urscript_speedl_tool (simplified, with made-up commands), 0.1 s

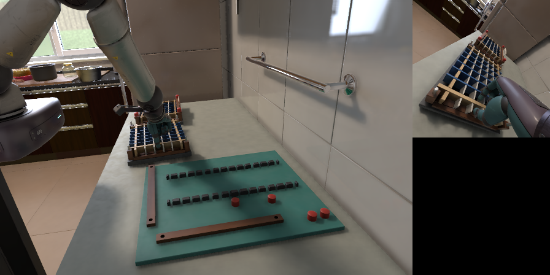R -197 377 847, 1 100 7, -9 -7 99, 9, tips 15 29 124, 16 63 125, 7 44 69, -10 40 62, -21 38 57. Base. Camera 437, -3 40 92, 100 6 0

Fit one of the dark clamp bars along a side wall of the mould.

speedl(in_tool([-0.023, -0.020, -0.008, 0.02, -0.07, 0.01]), a=5)
rq_move(182)
set_thumb([0.000, 0.000, 0.000])
set_index([0.000, 0.000, 0.000])
set_middle([0.000, 0.000, 0.000])
set_ring([0.000, 0.000, 0.000])
set_little([0.000, 0.000, 0.000])
set_base([0.000, 0.000, 0.00])
